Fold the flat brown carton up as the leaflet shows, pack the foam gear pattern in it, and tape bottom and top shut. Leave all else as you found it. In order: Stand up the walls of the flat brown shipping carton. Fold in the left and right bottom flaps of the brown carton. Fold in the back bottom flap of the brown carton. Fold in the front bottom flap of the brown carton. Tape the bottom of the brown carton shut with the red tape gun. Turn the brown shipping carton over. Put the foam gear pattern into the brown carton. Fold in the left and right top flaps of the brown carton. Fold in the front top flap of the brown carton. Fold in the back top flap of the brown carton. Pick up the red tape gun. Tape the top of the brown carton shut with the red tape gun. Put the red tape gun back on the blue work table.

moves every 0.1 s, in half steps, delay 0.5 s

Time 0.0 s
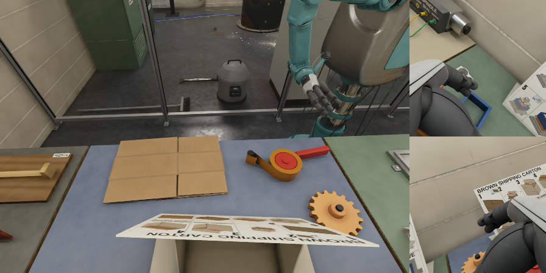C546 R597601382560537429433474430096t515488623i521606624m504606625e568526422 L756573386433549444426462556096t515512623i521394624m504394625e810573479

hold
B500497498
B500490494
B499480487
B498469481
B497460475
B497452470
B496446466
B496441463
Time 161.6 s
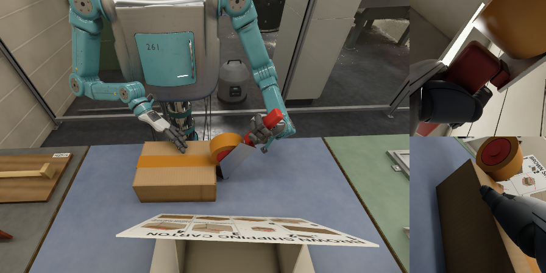C546 R457637372509596472577476441030t555604575i527644596m504653602e370608432 L532592335488475404572564474000t539428596i520464577m505465576e556606444

L556410501500500513500
Rm501497504 L541408500501500511500
L526422500502500510500
Ri501490510m501498502 L513454500
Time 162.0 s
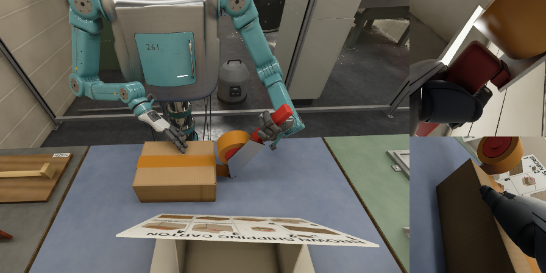C546 R457638372509596473577476441031t555604575i527644596m505654602e370608432 L539589335488475404573563475000t539428596i520464577m505465575e560603445

Rm501497503
L501498498500498503500
hold
hold
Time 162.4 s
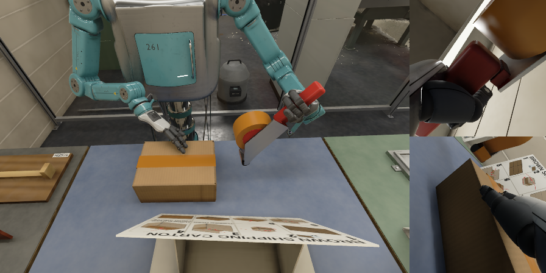C546 R457637372509596472577476441030t555604575i527644596m505654602e370608432 L551572336490474404569568475000t539428596i520464577m505465575e567598445

hold
Rm501498501
Ri502491509m501498500 L501502498
hold
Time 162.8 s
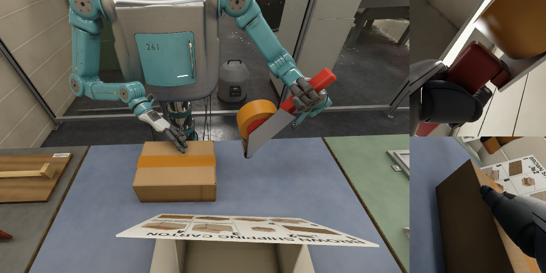C546 R458637372509596472577476441029t555604575i527643597m504653603e370608432 L553566336491474404568569475000t539428596i520464577m505465575e569596446

Rm502498499
Ri502491509m501497500
Rm501500498
Rm501502497
Rm501499503 L500500497503502503500
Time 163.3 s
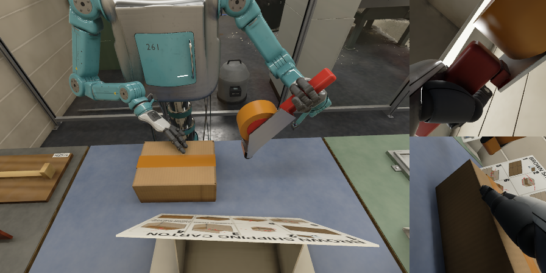C546 R457637372509596472577476441030t555604575i527643597m504653602e370608432 L553566336491474404568569475000t539428596i520464577m505465575e569596446

Rm500501501 L497504495504504501500
Rm499501501 L490510487510506500500
Rm499500502 L483522479517510498500
Ri503490510m499499503 L479538472529512495500
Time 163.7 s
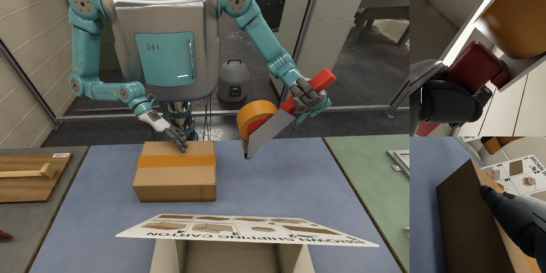C546 R457637372509596473577476441030t555604575i526644596m505652600e370608431 L553566336491474404568569475000t539428596i520464577m505465575e569596446

Rm499499502 L477558471542510493500
L481568479549502490500
Rm500500499 L488570493550494489500
Ri503490511m499500500 L496566502549486490500
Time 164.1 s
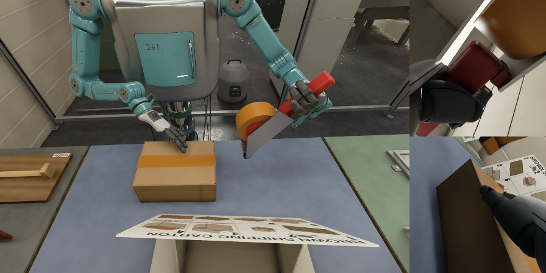C546 R457638372509596473577476441031t555604575i526644596m505654600e370608431 L551568334487478403567570476000t539428596i520464577m505465575e570595445

Rm500498502 L502560507546482494500
L507556511545478495500t497487488
Ri503491510 L512556514547474496500
Ri503490510m500498502 L515554520547470499500
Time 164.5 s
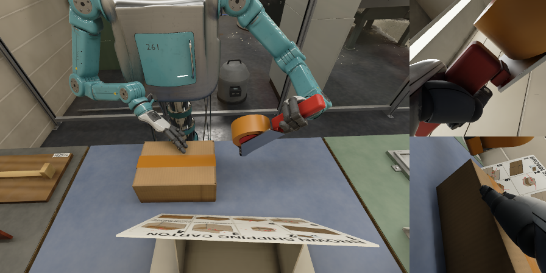C546 R457638372509596473577476441031t555604575i526644596m504655601e370608431 L547582329483508402572569494000t539428596i520464577m505465575e576589443

L520552523547466502500e525456507
L524552527547462505500e528446494
L529552531548458508500e533432481
Ri504491509m500498502 L538552538547454512500e533424472
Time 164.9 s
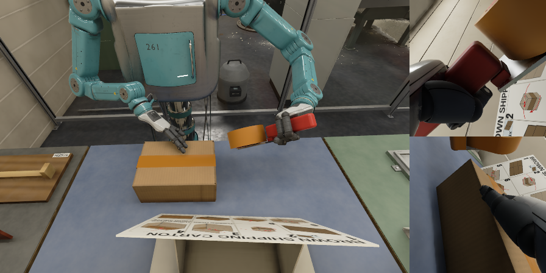C546 R457637372509596473577476441031t555604575i526644597m504654601e370608431 L548597331499541409574561526000t539428596i520465577m505466575e582582449

L554556551551444520500e528422471
Ri504491509m500498503 L578562573554430528500e523418478
Ri504491508 L594556588552424531500e519416489
L589540584537434530500e515412494
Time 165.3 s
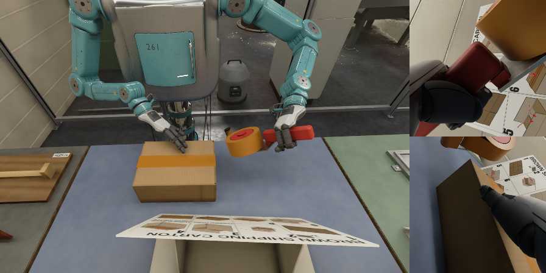C546 R457637372509596473577476441030t555604575i526644597m504654601e370608432 L553610337520568430562547563000t538428596i520465577m505466574e587573450

Ri503490509 L573522569526448526500e512412492
Rm500498502 L560510553517460521500e506420489
Ri503489510 L550502543510470516500e498430493
Ri503489510m500498502 L540500537507476513500
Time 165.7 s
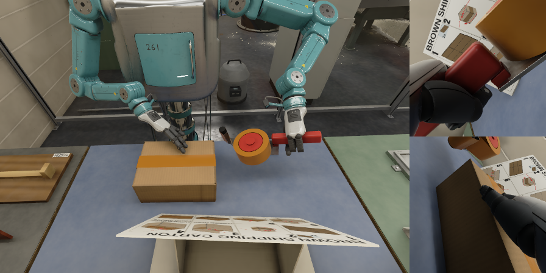C546 R457637372509596473577476441030t555604575i527644597m504654601e370608431 L567623352531591472520523595000t538427596i520465576m505466574e593558445

Ri503489511 L530496529504480511500
Ri503490510 L523496519504486508500
Rm500498503 L512498510502492507500
Ri503489511 L503498503499498504500
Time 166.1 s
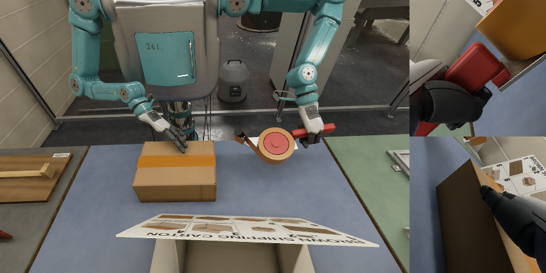C546 R457637372509596473577476441030t555604575i527643597m504654602e370608432 L582628367522598498482507598000t538427596i520465576m505467574e595540444

Rm500497503
Rm500498502
Ri503490510m500499501 L500498497497500503500
R496514502m500498502 L498504499
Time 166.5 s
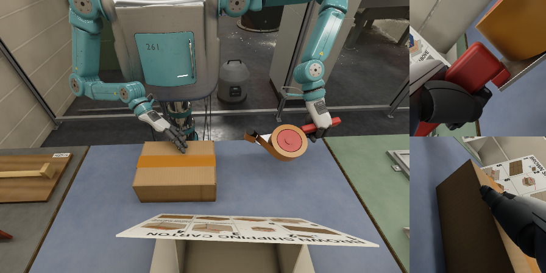C546 R457637372509596473577476441030t555604575i527643597m504654602e370608431 L588628373516599504469502595000t538427596i520465576m505467574e595531443

R496506502 L500528500
R496494502 L501556498
R495482503m500498502 L501576498497500503500
R492474504m501500500 L498580499
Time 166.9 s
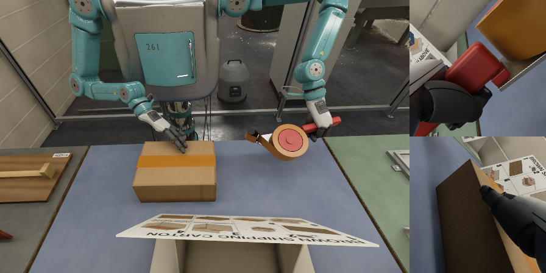C546 R457637372509596473577476441030t555604575i527643597m504654602e370608432 L589628374516599503468502595000t538427596i520465576m505467574e595530443

R485476503i501495504m500501498 L497564500
R479478501502502504500i499500499m500502498 L498544499
R475480503502504501500i498506494 L498530499
R473482504500504500500i497509492 L498524499
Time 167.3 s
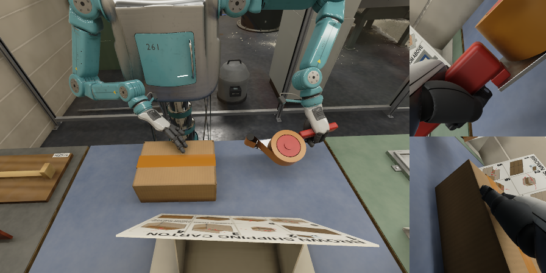C546 R457636372507596474577478441028t555604575i528640600m504652604e371608431 L589637373515599503468502595000t538427596i520465576m505467574e595538444

R476486504e477490500 L498518499
R481490505500502500500i499504496e481490498 L500514500
R490494502
L499502502
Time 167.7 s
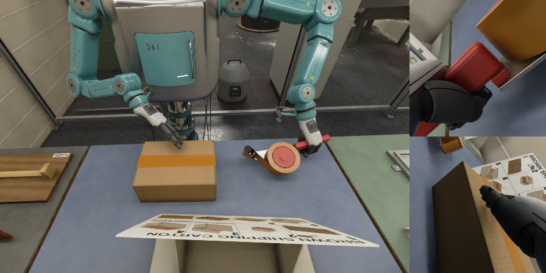C546 R454630373505597475578481440025t555604575i529634605m505653602e369607429 L589650373515599503468502595000t538427596i520465576m505467573e594553446

R500500500
hold
R496500499 L500502500501500498500t498490491i500502495m500498496
R478500490501494498500 L500500500t499497497i500501498m500499498
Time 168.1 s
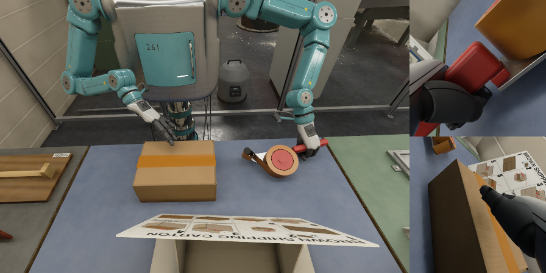C546 R449628374505597475576480438030t555604575i527643598m505653602e365605429 L589654373515599502468503595000t538427596i520465577m505466574e593558447

R456500478500486497500 L500496500t500501500i500499500m500499500
R438500466499480494500 L500494500t500501500i500499500m500499500
R430498462499476492500 L499492502i500499500m500498500
R426498461499476492500 L500492500t501500500i500499501m500497500
R426498461499476492500 L500492500t499516512i501495520m500493516
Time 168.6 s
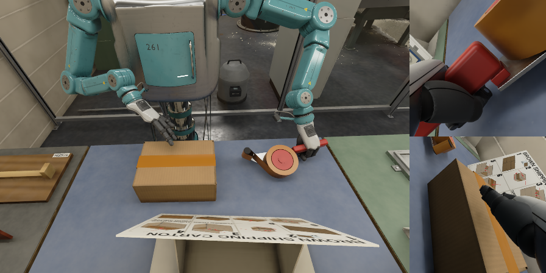C546 R449628374505597475576480438030t555604575i527643597m505653602e364605429 L589654373515599502468503595000t538427596i520465577m505466574e593559447

R432498463501480493500 L500490500t487544524i502471541m500471538
R441500468501484496500 L500490500t479562523i504444542m499443545
R459502477500488497500 L500494500t481552514i500440524m499438531
R473504483500490497500 L500500503t487535504i499473506m498447509
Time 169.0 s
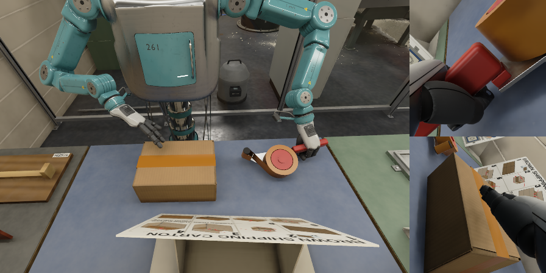C546 R437627368512596476583477450030t555604575i527643597m504653602e348592426 L588653373516599502468503595000t539431598i519464578m505467576e593558447

R480506489501492498500 L501504506t489526499m498466497
R482506491502494501500 L501502506t490519498i500508501m500503500
R482506491502494501500 L500498503t491512498i500504501m501520502
R482506491500494500500 L500496500t500496501m501523502
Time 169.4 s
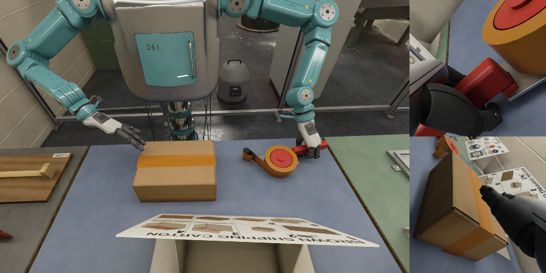C546 R423627360520595477589473463030t555604575i527643597m504653602e336575422 L588651373516599502468503595009t530464619i522438619m505441614e593556447

R485506490500496500500 L500496500t504489502i500501500
R488504493500496500500 L500496500t506489502m500505500
R493500497 Li500499500
Li500499500m500503500
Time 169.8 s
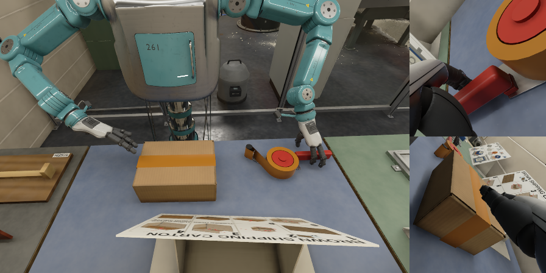C546 R418628357522595479591472469030t555604575i527643597m504653602e335572421 L589650373515599502468503595088t513503623i521411625m503388623e594555446

Lt500499500m500502499
Lt500499500m500502499
hold
hold
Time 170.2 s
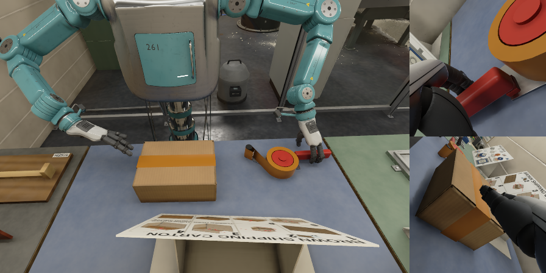C546 R414629355523595480592472472030t555604575i527643597m504653602e335571420 L589649373515599502468503595071t514497624i521413626m504410626e594554446

hold
L499498502
hold
hold
hold
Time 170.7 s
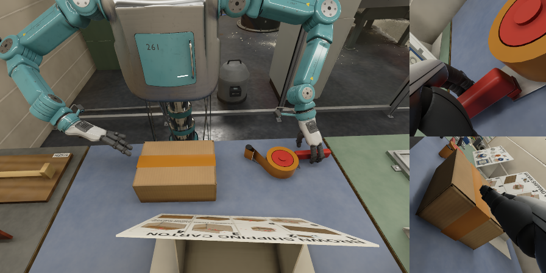C546 R414629355523595480592472472030t555604575i527643597m504653602e335571421 L589649373515599502468503595067t515494625i521412626m504413625e594554446

R496496502 L500468500t500506500i500494500m500493501
R492492504 L500436500t500512500i500488500m500485501
R489488504 L498414499500504500500t500516499i500484499m500481500
R488486506 L497410497499508502500t500512498i500488498m500487499
R488486506 L491424492497522503500m500494499
R488484506 L485444490497534507500m500499500
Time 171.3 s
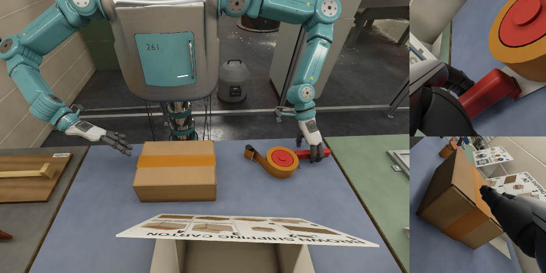C546 R414629355523595480592472472030t555604575i527643597m504653602e335571421 L588649374515599502468503595067t515494625i521412626m504413625e594553446

R488484506 L480460487495544509500
R488484506 L480468484492550509500t500501500
R488486506 L480472484492552509500
R487484507 L478472485494552511500
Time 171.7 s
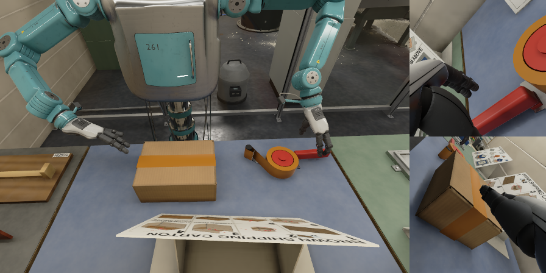C546 R412627356523595480592472472030t555604575i527643597m504653602e333569422 L588633373515599501471503596096t515510624i521396625m504395625e595534444

R488484506 L477472484494552511500
R488484506 L478472482492552509500
R489486507 L478472482492552509500
R488486506 L478472482494550511500
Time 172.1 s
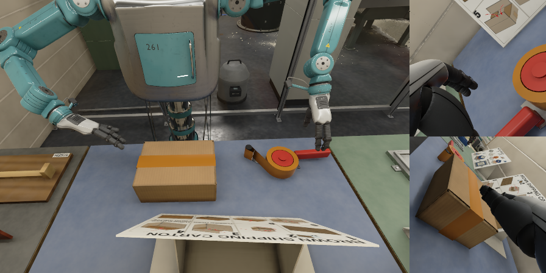C546 R409623357523595479592472472030t555604575i527643597m504653602e331566424 L584623370509599493501507600096t515512623i521394624m504394625e593523444

R489486504 L480476484495546509500
R489488504 L484482487497536507500
L492490494496520505500
hold
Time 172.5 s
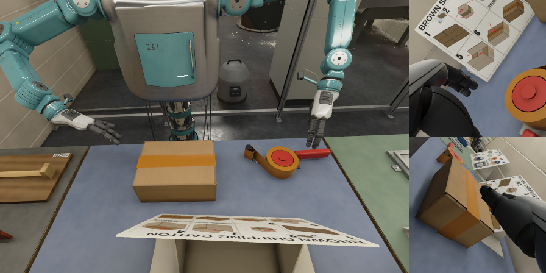C546 R406620358523595479592472472030t555604575i527643597m504653602e329562426 L579616366498599487539513591096t515512623i521394624m504394625e593523445

hold
hold
hold
hold
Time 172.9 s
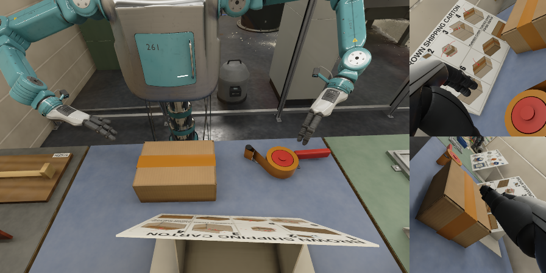C546 R404617359523595480592472472030t555604575i527643597m504653602e328558427 L574611363487598485566519573096t515512623i521394624m504394625e594528443

hold
hold
hold
hold
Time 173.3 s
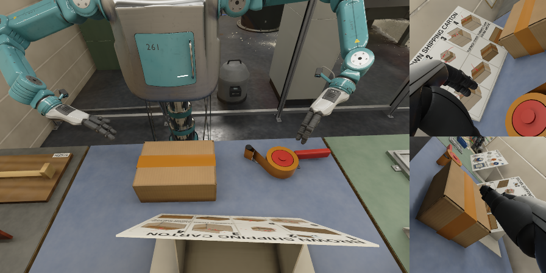C546 R404617359523595480592472472030t555604575i527643597m504653602e328558427 L574611363486598485567521571096t515512623i521394624m504394625e594529443

hold
hold
hold
hold
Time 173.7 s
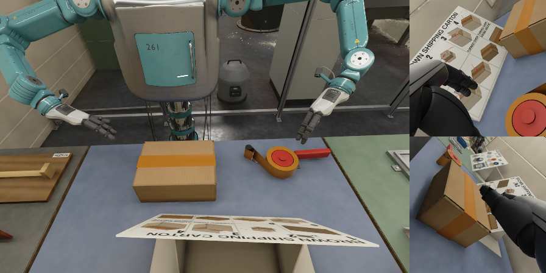C546 R404617359523595480592472472030t555604575i527643597m504653602e328558427 L574611363486598485567521571096t515512623i521394624m504394625e594529443

done
